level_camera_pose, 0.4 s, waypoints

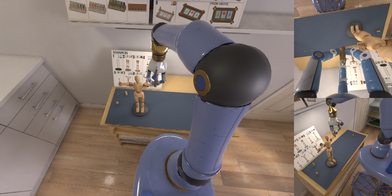R 47 466 434, -2 100 -1, -74 -1 67, 14, tips 0 -16 146, 13 7 147, -13 7 146. Base. Camera 790, 0 82 57, 100 0 0
R512616358498600499426499567014t500500500i500500500m500500500 B500500500

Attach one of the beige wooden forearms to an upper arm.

R512616358498600499426499567021t500496500i504502500m496502500
